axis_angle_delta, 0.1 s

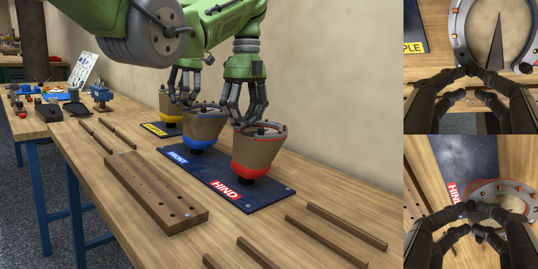R 521 -89 165, -2 -11 -99, 98 -20 0, 12, tips 18 -14 147, 18 15 147, -18 8 144, -18 -8 144. L 503 144 165, -11 1 -99, -8 -100 -1, 12, tips 18 14 147, 18 -14 147, -18 -15 146, -18 14 147. Base. Camera 58 -527 346, 58 74 -33, 80 -60 6

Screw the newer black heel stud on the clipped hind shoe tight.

right position: 0.2 0.0 0.1; rotation: 0.00 0.01 1.00 7.0; gripper: 1.5; thumb: 0.0 -0.2 -0.1; index: 0.0 0.2 -0.1; middle: 0.0 0.3 0.0; ring: 0.0 -0.3 0.0
left position: 0.0 -0.1 0.0; rotation: -0.04 0.16 0.99 0.5; gripper: 0.0; thumb: 0.0 -0.8 -0.4; index: 0.0 1.2 -0.5; middle: 0.0 1.1 -0.4; ring: 0.0 -1.1 -0.5
base: 0.0 0.0 0.0
